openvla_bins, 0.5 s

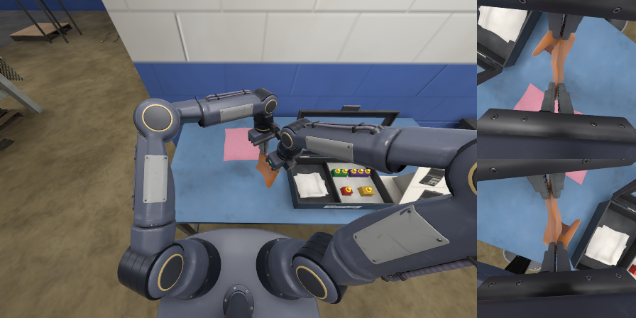R 149 33 622, -4 44 90, 88 -41 24, 2. L 106 -33 669, 11 67 74, -88 41 -23, 5. Base. Head 0 54. Camera 744, 0 -58 -81

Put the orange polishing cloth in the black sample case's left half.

169 125 127 134 94 70 0 150 137 118 134 94 70 16 128 128 128 128 128
